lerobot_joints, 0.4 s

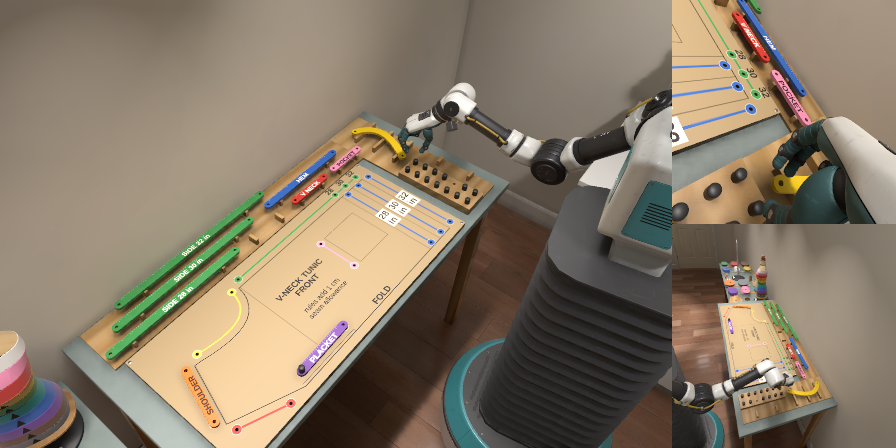R joints 33 10 76 23 -72 -23, 613 -263 80, 3 1 -100, 94 35 3, 31, tips 15 24 124, 24 70 125, 7 70 126, -10 40 66, -22 39 59. Torso joints 405. Base. Camera 179 1040 1248, 32 -58 -75, -88 -48 0
{"j1.pos": 33.0, "j2.pos": 9.6, "j3.pos": 75.9, "j4.pos": 23.2, "j5.pos": -72.2, "j6.pos": -22.6, "grip.pos": 32, "thumb_x.pos": 14.7, "thumb_y.pos": 23.9, "thumb_z.pos": 124.1, "index_x.pos": 24.1, "index_y.pos": 69.6, "index_z.pos": 125.0, "middle_x.pos": 6.6, "middle_y.pos": 69.6, "middle_z.pos": 125.5, "ring_x.pos": -10.2, "ring_y.pos": 40.4, "ring_z.pos": 65.7, "little_x.pos": -21.7, "little_y.pos": 38.8, "little_z.pos": 59.3, "t1.pos": 404.8, "forward.pos": 0.0, "left.pos": 0.0, "turn_left.pos": 0.0}

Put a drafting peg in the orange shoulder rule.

{"j1.pos": 31.3, "j2.pos": 10.6, "j3.pos": 72.9, "j4.pos": 24.6, "j5.pos": -67.8, "j6.pos": -24.1, "grip.pos": 23, "thumb_x.pos": 14.7, "thumb_y.pos": 28.0, "thumb_z.pos": 124.1, "index_x.pos": 24.1, "index_y.pos": 65.5, "index_z.pos": 125.0, "middle_x.pos": 6.6, "middle_y.pos": 64.6, "middle_z.pos": 125.5, "ring_x.pos": -10.2, "ring_y.pos": 40.5, "ring_z.pos": 65.6, "little_x.pos": -21.1, "little_y.pos": 39.1, "little_z.pos": 59.4, "t1.pos": 404.8, "forward.pos": -0.1, "left.pos": -0.1, "turn_left.pos": 0.0}
